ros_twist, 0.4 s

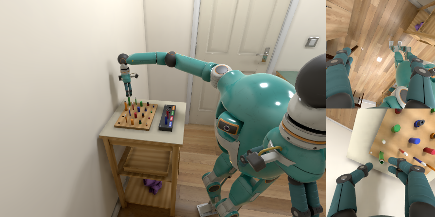R 535 -568 965, 1 1 -100, -11 99 1, 34, tips 0 -26 145, 12 25 146, -12 25 147. L 317 371 1203, 0 0 -100, 0 -100 0, 126, tips 0 75 145, 12 -74 147, -12 -74 147. Base. Camera 562 499 1525, -21 -81 -55, -97 26 -1

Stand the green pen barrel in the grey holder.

right_twist: {linear: {x: 0.000, y: -0.001, z: -0.010}, angular: {x: 0.00, y: 0.00, z: 0.00}}
right_gripper: {position: 0.033}
right_thumb: {thumb_x: 0.000, thumb_y: 0.006, thumb_z: -0.001}
right_index: {index_x: 0.000, index_y: -0.005, index_z: -0.001}
right_middle: {middle_x: 0.000, middle_y: -0.009, middle_z: 0.000}
left_twist: {linear: {x: 0.000, y: 0.000, z: 0.000}, angular: {x: 0.00, y: 0.00, z: 0.00}}
left_gripper: {position: 0.126}
left_thumb: {thumb_x: 0.000, thumb_y: 0.000, thumb_z: 0.000}
left_index: {index_x: 0.000, index_y: 0.000, index_z: 0.000}
left_middle: {middle_x: 0.000, middle_y: 0.000, middle_z: 0.000}
cmd_vel: {linear: {x: 0.000, y: 0.000}, angular: {z: 0.000}}
